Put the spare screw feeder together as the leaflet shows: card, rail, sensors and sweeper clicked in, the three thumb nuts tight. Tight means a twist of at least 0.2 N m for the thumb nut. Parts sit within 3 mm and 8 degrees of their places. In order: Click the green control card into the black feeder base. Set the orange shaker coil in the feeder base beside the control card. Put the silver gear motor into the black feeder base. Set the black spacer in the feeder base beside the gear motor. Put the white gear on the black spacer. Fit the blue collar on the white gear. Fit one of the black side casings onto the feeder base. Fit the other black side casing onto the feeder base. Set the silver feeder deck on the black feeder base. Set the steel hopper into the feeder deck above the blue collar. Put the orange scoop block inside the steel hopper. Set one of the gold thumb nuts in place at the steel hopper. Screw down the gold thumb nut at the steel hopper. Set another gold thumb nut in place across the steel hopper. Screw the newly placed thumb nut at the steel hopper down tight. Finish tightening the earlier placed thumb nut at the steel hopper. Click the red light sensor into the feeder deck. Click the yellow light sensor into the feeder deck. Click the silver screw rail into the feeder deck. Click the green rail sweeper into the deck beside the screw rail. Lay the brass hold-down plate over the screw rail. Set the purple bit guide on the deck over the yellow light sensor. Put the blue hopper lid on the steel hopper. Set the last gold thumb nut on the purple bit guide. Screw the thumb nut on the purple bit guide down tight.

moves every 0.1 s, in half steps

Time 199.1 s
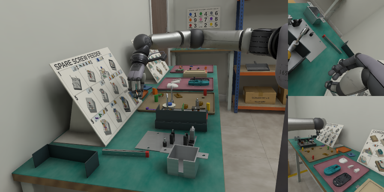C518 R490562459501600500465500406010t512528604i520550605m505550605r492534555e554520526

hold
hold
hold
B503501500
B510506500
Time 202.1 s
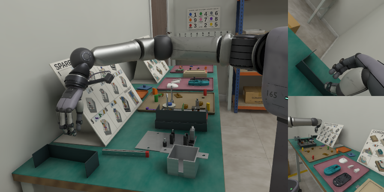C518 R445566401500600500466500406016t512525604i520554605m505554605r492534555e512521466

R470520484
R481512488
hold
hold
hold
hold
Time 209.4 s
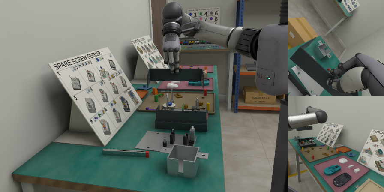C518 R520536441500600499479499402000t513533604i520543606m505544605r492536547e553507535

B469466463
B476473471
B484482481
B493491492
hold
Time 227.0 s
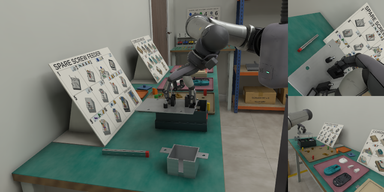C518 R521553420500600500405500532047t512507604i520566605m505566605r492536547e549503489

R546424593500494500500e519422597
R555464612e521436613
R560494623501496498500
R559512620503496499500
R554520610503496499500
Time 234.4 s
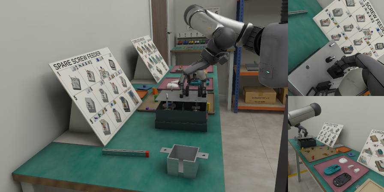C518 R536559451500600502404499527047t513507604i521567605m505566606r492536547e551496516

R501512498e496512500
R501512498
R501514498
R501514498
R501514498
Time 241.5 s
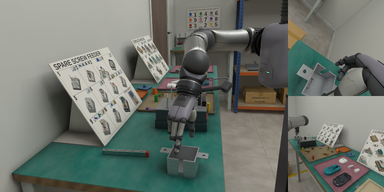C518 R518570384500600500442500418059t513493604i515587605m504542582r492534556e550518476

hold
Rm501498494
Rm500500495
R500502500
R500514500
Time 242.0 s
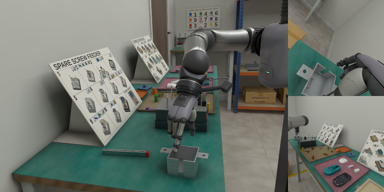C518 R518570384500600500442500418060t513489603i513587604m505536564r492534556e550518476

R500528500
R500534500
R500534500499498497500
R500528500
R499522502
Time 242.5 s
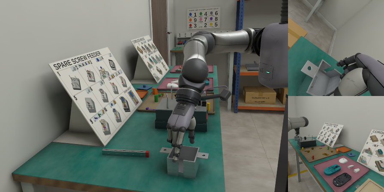C518 R518576384501600500443500418060t513489603i513588604m505537563r492534556e550521475

R499516502500500500500
R500512500
Re501508503
hold
R502500501
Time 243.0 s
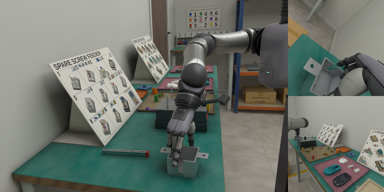C518 R518578384501600500443500418060t513489603i513588604m505537563r492534556e550523475

Rt500510501i500495501
hold
Ri500495501
Rt500502501i500500499
Rt500509502i500496501m500500499r500500499
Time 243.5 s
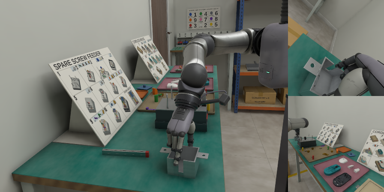C518 R518578384501600500443500418050t513496604i513581606m505537563r492534556e550523475

Rt501518502i500488502m501500497r500500497
Rt501524500i500482501
Rm500500497
Rm500500497r500500498
Ri501483502r500500498
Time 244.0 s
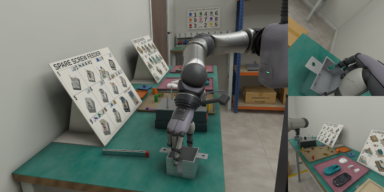C518 R518578384501600500443500418045t513500605i512580606m505537559r492534552e550523475

Rt500519500i501482502m500500497r500500498
Rr500500498
hold
Rm500500498r500500498
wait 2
Rm500501498r500501499
hold
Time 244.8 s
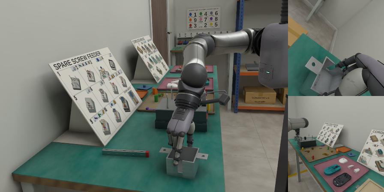C518 R518578384501600500443500418046t513501605i513581606m505537553r492534548e550523475

R501498503
hold
Rr500501499
hold
hold
R503486499
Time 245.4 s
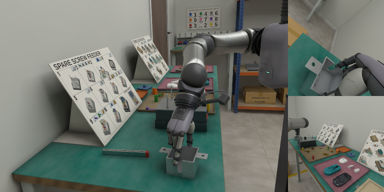C518 R518578384501600500443500418046t513500605i513580606m505538553r492535547e550523475

R502472501500498500500
R502454504500492500500
R501440513500486500500
R502426527500474500500e487480539
R500416545499466502500
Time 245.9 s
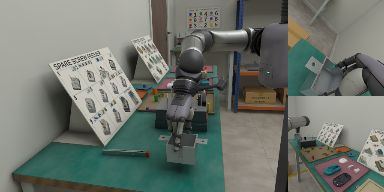C518 R518568387501600500451500413046t513500605i513580606m505538553r492535547e549519478

R501418562500458500500
R501426574500454500500
R500438578500450500500
R501448581500450500500e487506572
R501456581500450500500
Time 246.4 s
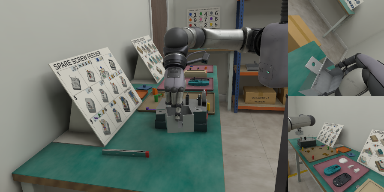C518 R517555402500600500481500402046t513500605i513580606m505538553r492535547e545516493

R500462578500450500500
R500464575501450498500
R501464574501448498500
R501464574501450498500
R501464574500450500500e500508531
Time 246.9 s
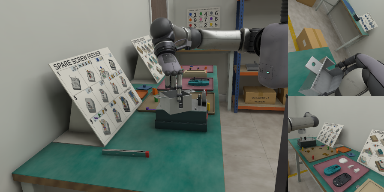C518 R517549415500600500513500401046t513500605i513580606m505538553r492535547e544518503

R501466574500450500500
R502466572500450500500
R501466574501450498500
R501464574501450498500
R500464575501450498500
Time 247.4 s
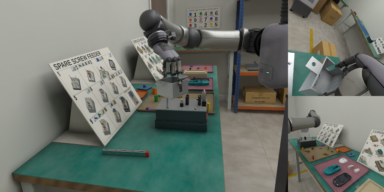C518 R517541432500600500549500413046t513500605i513580606m505538553r492535547e544518508

R501462577500450500500
R501466581500450500500e501492513
R501476585502450501500e503490518
R500504587503450499500e505492527
R501532581503452499500e508492536
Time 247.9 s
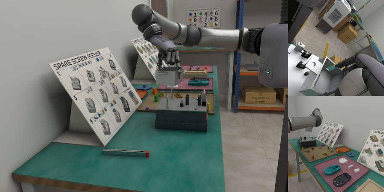C518 R516538449500600500576500435046t512500605i513580606m505538553r492535547e545516512

R501558562501458498500e505494529
R502570542500464500500e502506520
R502568523500474500500e501514513
R503558511500482500500
R502544504
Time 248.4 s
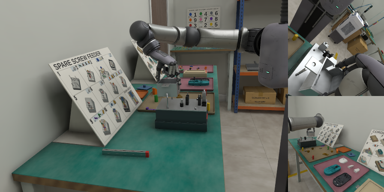C518 R516551456500600500588500453046t512500605i513580606m505538553r492535547e546517516

R502534501
R503526499
R503518499
R503510499
hold
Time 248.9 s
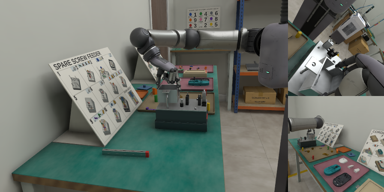C518 R516555457500600500588500453046t512500605i513580606m505538553r492535547e545519516

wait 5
R502498497
hold
hold
hold
hold
R504498498502498501500
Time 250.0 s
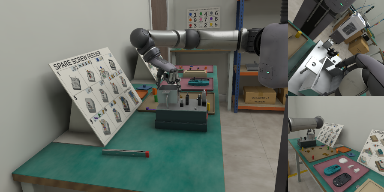C518 R516556457500600500588500453046t512500605i513580606m505538553r492535547e545519516

R505498496
R507500497
R505502496
R504504498
R503504499
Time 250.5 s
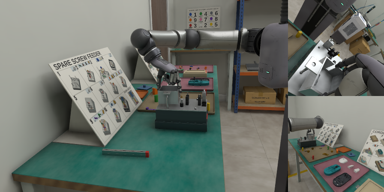C518 R517556456500600501589501454046t512500605i513580606m505538553r492535547e545519516

R503504499
R502502497
hold
R504498498
hold
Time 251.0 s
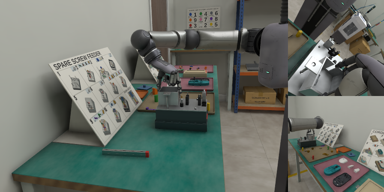C518 R517557456500600501589501454046t513500605i513580606m505538553r492535547e545520516

R504498500
R502498501
R502500501
R500500500
R499500497
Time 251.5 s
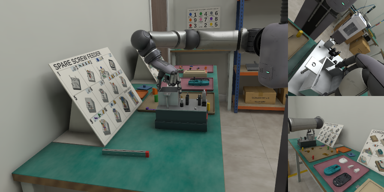C518 R517557456500600501589501454046t512500605i513580606m505538553r492535547e545520516

hold
R502498497
R504500498
R504502498
R503506499
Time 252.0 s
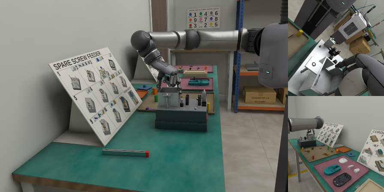C518 R517558456500600501589501454046t512500605i513580606m505538553r492535547e545520516

R503506499
R503506499
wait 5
Rt500510501i500491502
Rt501500500i500499500
Rt500499500i500501500
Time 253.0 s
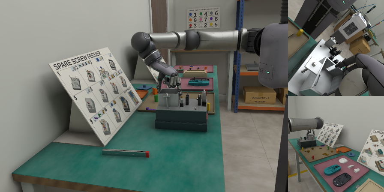C518 R517559456500600501589501454048t512499605i512580606m505538553r492535547e545520516

Rt500498500i500502499
hold
hold
hold
Ri500502500
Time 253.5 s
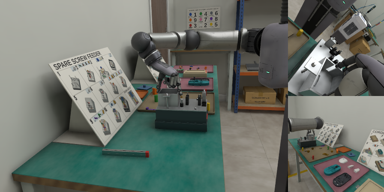C518 R517559456500600501589500454051t512496604i512581606m505538553r492535547e545520516

R500490500t500502501
R500472500499502502500
R500450507500508500500t500501500
R501430522500520500500i500498501e507476526
R497432546498532499500t500505499i500494499m500499510r500498508
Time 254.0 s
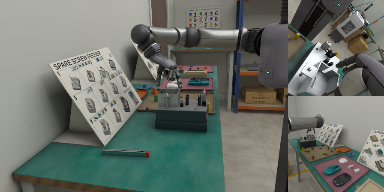C518 R517551458500600501586501449049t512498605i512582606m505538553r492535547e546518518

R495448572498542499500t500510500i500491500
R492474592497546498500t500510500i500493499r500499507
R491498596498550496500t500510500i500491500
R492514592498550496500t500509500i500490500
R492522587498552496500t501502500i501496500e546520588
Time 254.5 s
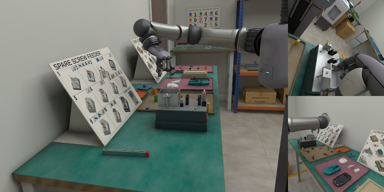C518 R515548476501600499564498424027t512512605i513567606m505537562r492534555e552517535

R493524583498552499500t500499500i500499500e551524584
R492522580498552499500t500502500i500498500
R493522578498552499500t500505499i500492499m500500499r500500499
R493522576497550498500t500502500i500497500m500499500r499500500
R494522574497550498500t500505499i500495499m500500499r500500499
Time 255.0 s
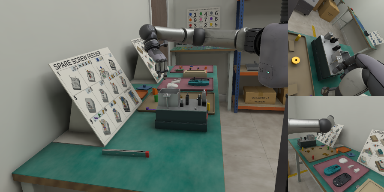C518 R513553492502600496533496406023t513514605i513562605m505536562r491534555e563520551

R494522574496552500500t500499500i500502500m500500501r500500501
R494522574497552501500
R494522574497552501500t500498500
R494522574497552501500
R494522577497552501500
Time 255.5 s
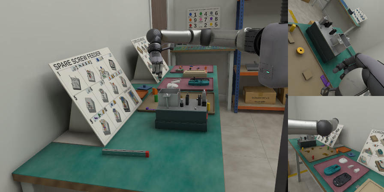C518 R511558508500600493497493400024t512514604i513564605m505537563r492534556e575522562

R493522578497550501500
R492522580497550501500
R491524582497552501500
R492524585497552501500
R493526590498552503500
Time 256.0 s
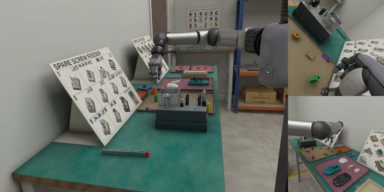C518 R509563524497600492462491408024t512514604i513564605m505537563r492534556e587523568

R491530596498552503500
R491532596498548503500
R491536589499540502500
R493536571499532502500
R496536552500522500500
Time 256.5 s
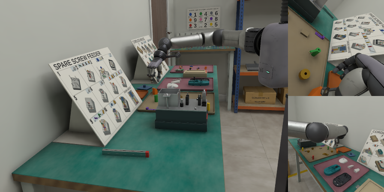C518 R507570542493599492437489423024t512514604i513564605m505537563r492534556e596525571

R499528532500514500500
R499516516
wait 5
R499498497
hold
hold
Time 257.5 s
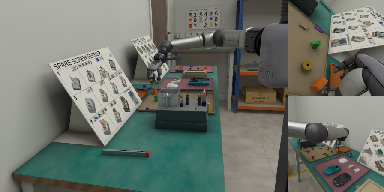C518 R507573545493599492433489426024t512514604i513564605m505537563r492534556e597525571

R498514499
R497528498
R497536498
R497534498
R499528497499500502500
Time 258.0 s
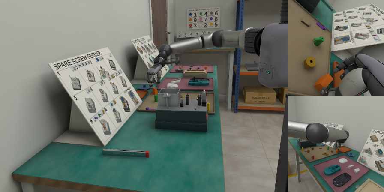C518 R506578545493599492433489426024t512514604i513564605m505537563r492534556e596526571

R499522497
R501518498
R499512497
hold
hold
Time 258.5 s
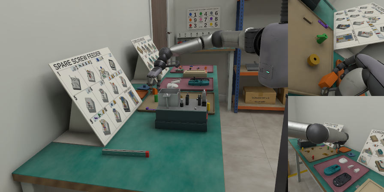C518 R506582545492599491434488426024t512514604i513564605m505537563r492534556e595526571

R501500498
Rt500505500i500496500
Ri500495500
Rt500505500
Rt500504500i500495500
Rt500504500i500495500
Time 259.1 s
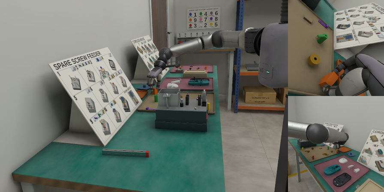C518 R506582545492599491434488426017t513519604i513559605m505537563r492534556e595526571

Ri500495500
Rt500504500i500495500
Rt500504500i500495500
Rt500501500i500498500m500500499
Rt501505499i501495498m500500498r500500498
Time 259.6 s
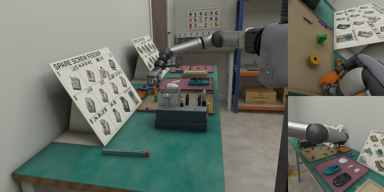C518 R506582545492599491434488426011t513522605i513554606m505537563r492534556e595526571

Rm500500497
Rt501508498i501493498r500500497
Rm500500497
Rt500507499r500500498
Rm500500497r500500498
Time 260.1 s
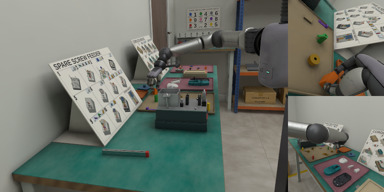C518 R506582545492599491434488426010t513523604i513553605m505537559r492534553e595526571

hold
hold
R501486498m500500498r500501498
R500474496500502500500
R502460482500506500500
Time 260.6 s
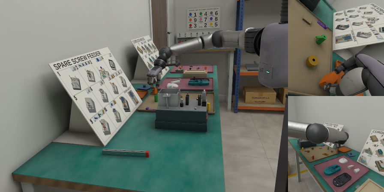C518 R506580545492599491433488427010t513523605i513553605m506537556r492535550e596526571

R505454465500512500500
R510450440501518498500
R512446418501524498500
R514444395501530498500
R516442380501536498500
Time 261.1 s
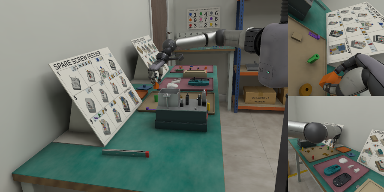C518 R508571533492599493424490435010t513523605i513553605m506537555r492535549e598525572

R516442373501542498500
R517444371501546498500
R516446373500550500500e444494484
R515448375500550500500e426492475
R516448378498550499500e410488462
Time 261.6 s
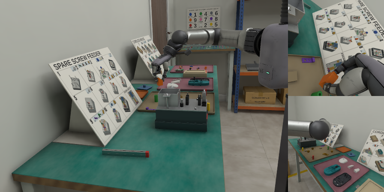C518 R511559506492600498407492464010t513523605i513553605m506537555r492535549e591523569

R515448379498550499500e397480449
R516450378499550497500e386470433
R516450378501550498500e379466414
R516448373501550498500
R517450371501548498500
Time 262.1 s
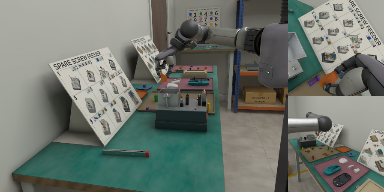C518 R514550484494600500400494495010t513523605i513553605m506537555r492535549e568517555

R518468370498544499500
R518494377498540499500e415474369
R515526401500532500500e437490390
R510548431501524498500e460492421
R507556462500516500500e479498451
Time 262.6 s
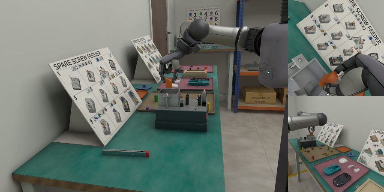C518 R517551461495600501403495522010t513523605i513553605m506537555r492535549e551512532

R505552482500512500500
R503542492
R502534494
R502526497
R501520498
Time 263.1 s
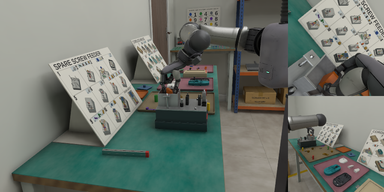C518 R517559459495600502404495526010t513523605i513553605m506537555r492535549e550513528

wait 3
R503500499
hold
hold
R502500501498502499500
R501500506498502496500
